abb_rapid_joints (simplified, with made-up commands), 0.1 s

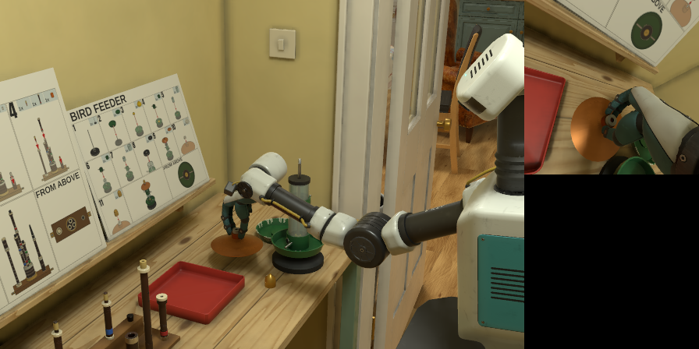R joints 59 8 55 -6 -73 18, 712 -344 855, 1 0 -100, 92 -39 1, 21, tips 15 29 124, 23 65 125, 6 65 125, -10 40 58, -21 40 52. Torso joints 259. Base. Camera -52 1034 1623, 42 -83 -36, -89 -45 0
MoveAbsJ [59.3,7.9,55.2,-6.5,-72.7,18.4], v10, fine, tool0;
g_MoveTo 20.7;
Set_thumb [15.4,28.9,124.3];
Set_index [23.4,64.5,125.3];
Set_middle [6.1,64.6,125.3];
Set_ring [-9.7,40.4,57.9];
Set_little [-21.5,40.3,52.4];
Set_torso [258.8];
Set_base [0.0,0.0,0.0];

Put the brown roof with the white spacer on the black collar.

MoveAbsJ [59.8,8.0,55.5,-6.4,-73.6,18.1], v60, fine, tool0;
g_MoveTo 5.5;
Set_thumb [15.7,39.9,121.3];
Set_index [22.6,58.9,123.4];
Set_middle [6.1,58.8,123.1];
Set_ring [-9.7,40.6,57.2];
Set_little [-21.5,41.3,51.4];
Set_base [-0.1,-0.1,0.0];
